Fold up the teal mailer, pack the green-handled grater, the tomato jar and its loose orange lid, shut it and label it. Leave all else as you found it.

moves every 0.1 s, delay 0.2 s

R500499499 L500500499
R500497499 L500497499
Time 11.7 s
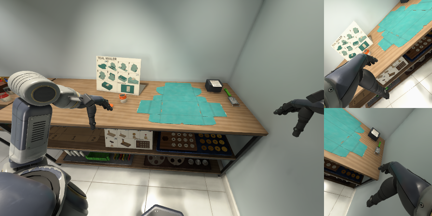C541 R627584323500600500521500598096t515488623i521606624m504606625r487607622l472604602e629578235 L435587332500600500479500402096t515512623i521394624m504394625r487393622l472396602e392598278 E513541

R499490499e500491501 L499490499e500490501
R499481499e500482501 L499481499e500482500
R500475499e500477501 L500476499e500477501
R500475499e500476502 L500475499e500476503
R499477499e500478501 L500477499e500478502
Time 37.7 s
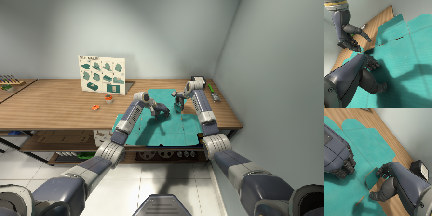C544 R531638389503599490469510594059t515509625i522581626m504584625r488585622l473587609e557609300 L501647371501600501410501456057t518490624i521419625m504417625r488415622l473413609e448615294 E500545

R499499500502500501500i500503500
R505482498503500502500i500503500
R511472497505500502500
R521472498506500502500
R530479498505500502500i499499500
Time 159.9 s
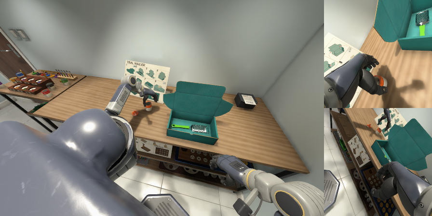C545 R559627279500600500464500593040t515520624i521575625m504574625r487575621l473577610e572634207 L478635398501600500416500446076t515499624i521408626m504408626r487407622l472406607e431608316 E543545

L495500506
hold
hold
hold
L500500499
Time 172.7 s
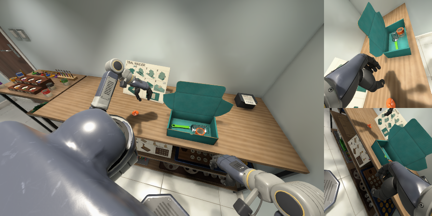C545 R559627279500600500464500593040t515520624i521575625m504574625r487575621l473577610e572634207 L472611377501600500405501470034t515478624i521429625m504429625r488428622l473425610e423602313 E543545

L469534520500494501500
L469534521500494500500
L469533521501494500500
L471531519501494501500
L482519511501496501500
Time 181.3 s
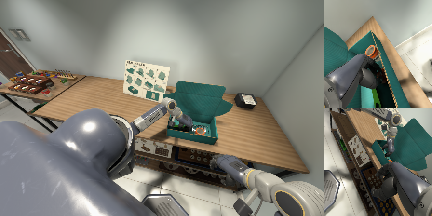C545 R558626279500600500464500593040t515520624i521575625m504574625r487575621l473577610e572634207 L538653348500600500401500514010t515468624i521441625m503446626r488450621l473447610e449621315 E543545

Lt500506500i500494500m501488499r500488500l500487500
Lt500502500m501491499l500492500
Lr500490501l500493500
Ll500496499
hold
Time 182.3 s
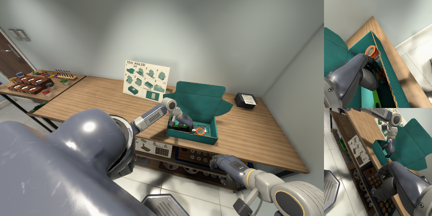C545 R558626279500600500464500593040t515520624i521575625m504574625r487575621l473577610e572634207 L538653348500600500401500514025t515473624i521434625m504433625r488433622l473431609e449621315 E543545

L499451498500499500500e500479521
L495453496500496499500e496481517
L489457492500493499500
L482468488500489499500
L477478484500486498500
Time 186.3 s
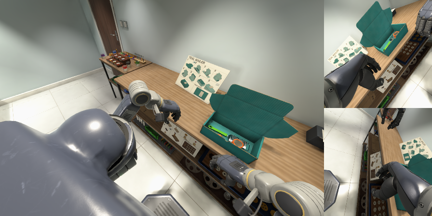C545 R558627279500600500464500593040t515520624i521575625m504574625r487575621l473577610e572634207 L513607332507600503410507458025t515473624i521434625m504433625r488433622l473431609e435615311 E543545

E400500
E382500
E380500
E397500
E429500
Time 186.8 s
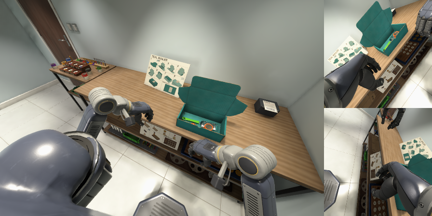C545 R536627296500600500432500574040t515520624i521575625m504574625r487575621l473577610e574634234 L474607329505600505431507428025t515473624i521434625m504433625r488433622l473431609e409615281 E522545

hold
hold
hold
hold
hold
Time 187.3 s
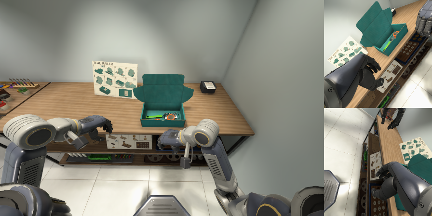C545 R508627304500600500410500543040t515520624i521575625m504574625r487575621l473577610e567634260 L438607312503600507462507408025t515473624i521434625m504433625r488433622l473431609e396615243 E500545

hold
R501498502500501500500m500499500l500501500 L503501502t500501500i500499500l499499500
R505489517502506502500t500505500i500496500m500495500r500496500l500497500 L514507515501499500500
R509480532505511503500 L527514529503497499500
R511476539506514503500r500496500 L533518535503497499500
R511475540506515503500i500499500l499497500 L534518536503497499500
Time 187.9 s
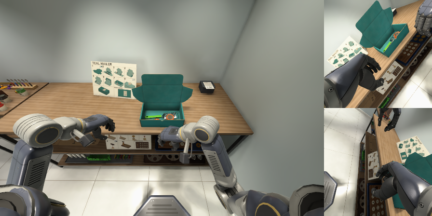C544 R509623310498600502413497548036t515522624i521573625m504572625r487573621l473576610e568633264 L442609316503600508464508407026t515474624i521433625m504433625r488433622l472430609e396615246 E500545

R511475539506515504500t501508498i500496499m500497499 L533517536504497499500
R510475538506514504500t500501500i500500501m500499500 L533517535504497499500e513502526
R510475539506514503500t501506499i500497500m500498499 L533518535504497499500e513500527
R510475539506514503500t500496501i500501500m500501500 L533518536504496499500
R510475539506514504500 L532518536504496499500
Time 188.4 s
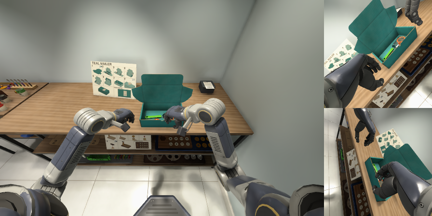C545 R514610332494599514429486569026t515528623i521569625m504568625r487570621l472572610e570626278 L460619336504599513469514406026t515474624i521433625m504433625r488433622l472430609e403618260 E500545

R510475539506515504500i500501500 L532517536504497499500
R510475539506515503500 L533517535504497499500
R509475538506514503500 L530516533503497499500
R509475539506514503500 L518510520502498499500
R509475539506514503500e499480518 L506503507
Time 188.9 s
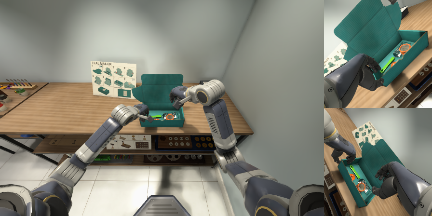C545 R519596355493596525452474584029t515525624i521570625m504569625r487570621l472572610e570617290 L477629356504598519475519405026t515474624i521433625m504433625r488433622l472430609e413618274 E500545

R509475538506515503500
R509475538506515503500
R509476538506514504500
R509476539506514504500 L500499499
R509476539506514503500
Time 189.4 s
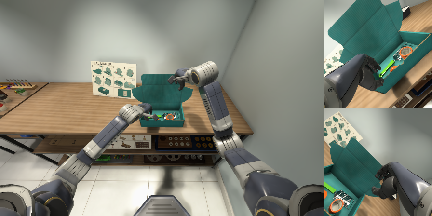C545 R524582378496593537479463591029t515525624i521569625m504569625r487570621l472572610e568606300 L480631360505598520477521405026t515474624i521433625m504433625r488433622l472430609e416618278 E500545

R508479536506513502500
R505498524504509502500
R502518510
R501528504501500500500
R501527503 L501501499
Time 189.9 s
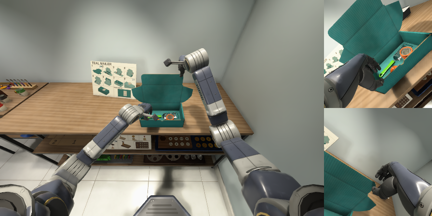C545 R528577396499590544500456590029t515525624i521569625m504569625r487570621l472572610e563598305 L480631360505598520477521405026t515474624i521433625m504433625r488433622l472430609e416618278 E500545

R500517501 L501512499e499503495
L500524499e500508489
R500512501i500496500 L499530501e503511487
L500529501e504510487
Ri500495500m501496501 L501518500e502506492
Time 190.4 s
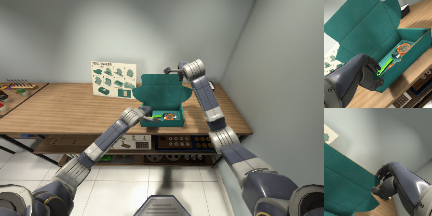C544 R528582398499588547500453588033t515525624i521572625m504572625r487570621l472572610e564602304 L480638361505598520477521405026t515474624i521433625m504433625r488433622l472430609e416619276 E500545

Ri500494500
Ri500493500m501495501
Rt500503501i500497500m500494500r500497500l500496500 Lt500497500i500503500m500503500r500504500l500504500
Rt500504500i500498499m500493499r500496500l500495500 Lt500496500i500504500m500504500r500505500l500505500
Rt500504500i500499499m500493499l500495500 Li500504500r500505500l500505500
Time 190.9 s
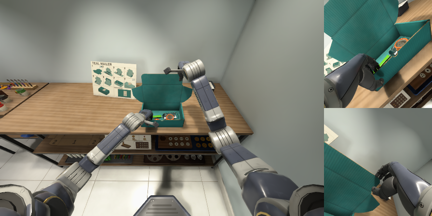C544 R528582398499588548500452588033t515525624i521573626m504572626r487570621l472572610e564602304 L480645361505598520477521405026t515474624i521433625m504433625r488433622l472430609e417622273 E500545

Rt500505499r500496500l500494500 Lt500497500i500504500m500504500r500505500l500505500
Rt500504500i500499500r500496500l500494500 Lt500497500i500504500m500504500r500505500l500505500
Ri499500500r500496500l500494500 Li500504500m500504500r500505500l500504500
Rt500502500r500496500l500494500 Lt500497500i500505500m500504500r500505500l500505500
Rt500503500m500497500r500496500l500494500 Lt500497500i500505500m500504500r500505500l500504500
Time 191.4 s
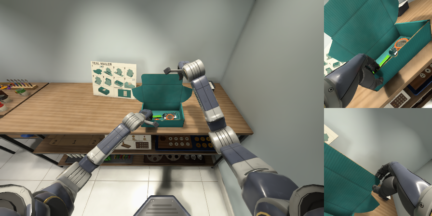C544 R528582398500588548500452588027t515531624i521573625m504571626r487564621l472563610e564602304 L480644361505598520477521405015t515469624i521439625m504439625r488441622l472438609e417622273 E500545

Rt500503500m500499500r500496500l500494500 Lt500497500i500505500m500504500r500505500l500504500
Rt500503500i501500500r500496500l501494500 Lt500497500i500505500m500504500r500505500l500505500
Rt499503500m500498499r500496500 Lt500497500i500505500m500504500
Rt499503500i500499500m501499500r500496500 L500500500t500497500i500500499m500504500
Rt500503500i500499500r500496500 Lt500496500i500500499m500504500
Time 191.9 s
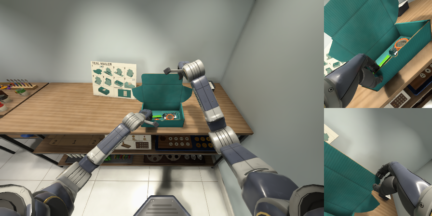C544 R528582398500588548499452588026t516534624i521576625m503574626r487558621l472554610e564602304 L480644361505598520477521405005t515465624i521445626m504445625r487448622l472445609e417622273 E500545

Rt500504500i500499500m500499500r500496500 Lt500499500i500501499m500501500r500501500l501502500
Ri500499500m500499500r500496500 Lt501491497i499509498m500501499r500503500l500504500
Rt500503500i500499500m500499500 Lt502482492i499514495m500503497
Rt500504500i500499500m500499500 Lt503474488i499518493m500506496
Ri500499500m500499500
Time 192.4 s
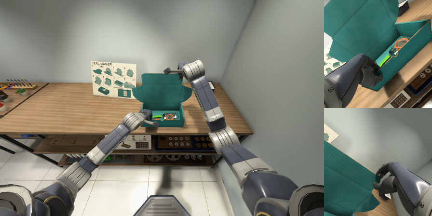C544 R528583398499588547500453588024t515539624i521579626m504577625r487552621l473553610e564602303 L480644361505598520477521405000t515462624i521446626m504448625r487451622l472449609e417622273 E500545

Rt500504498i500496499m500497499r500522500l499519500 Lr500501500
Rt501504498i500495500l499522500 Lt499475488m500503499
Rl500519499 Li490517492
Rt500501499i500495500m501497500 Lm501502500
hold
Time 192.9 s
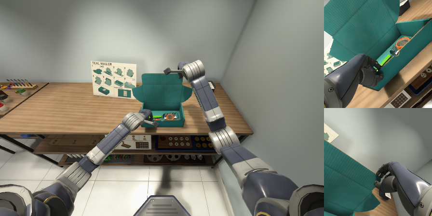C545 R528583398499588547500453588019t516545623i521580625m503578625r487570621l472570610e564602303 L479644361504598520478521405000t520461624i529448626m504451623r487453622l472450609e417622272 E500545

Lt498475489i492518492m501502499
hold
hold
Li500517492m500505497r501504498
hold
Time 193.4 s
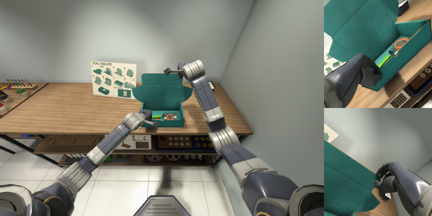C544 R528583398499588547500453588019t516546622i521579625m504578625r487573621l473575609e564602303 L480645360505598520477521405000t515460623i518447626m505449624r487452622l472450609e417622272 E500545

hold
Li493518492m500503499r500501499
Lt496475488i491518491m500502499
hold
hold
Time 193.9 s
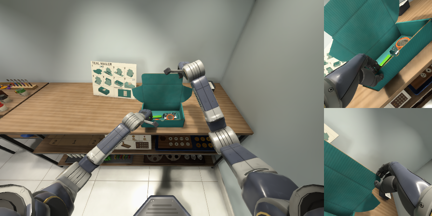C544 R528583398499588547500453588018t516546622i521579625m504578625r487573621l473575609e564602303 L480645361505598520477521405000t518461624i523447626m504451624r488454621l472450609e417622272 E500545

hold
hold
hold
hold
hold
hold
Lt497476488r501502499
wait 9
Lt496476489
hold
hold
R500508498498500499500
R500509495504500499500e506511492
R500511491510500500500
R501512490513500500500
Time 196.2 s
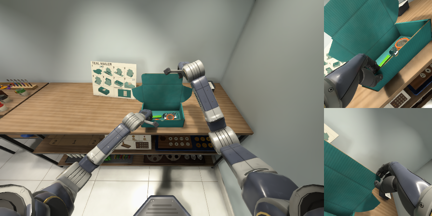C545 R528583398500588548500452588018t516546622i521579625m504578625r487573621l473575609e564602303 L480645361505598520477521405000t517461623i523448626m504450624r488454621l472450609e417622272 E500545

R501513490514500500500
R500513490514500500500
R500515490514500500500
R500517490514500500500
R500518489514500500500
